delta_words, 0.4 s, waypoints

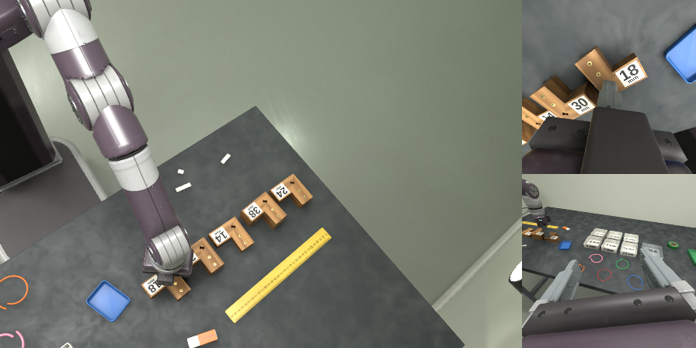R -592 875 216, 78 26 -57, -53 -22 -82, 94. L -20 1095 256, -1 100 1, -100 -1 6, 0. Camera 1131, 15 90 41, 99 -17 0

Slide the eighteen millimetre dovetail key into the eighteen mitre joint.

R right 1 near 1 tipaway 0 L away 6 tipnear 1 ccw 3 tipright 1
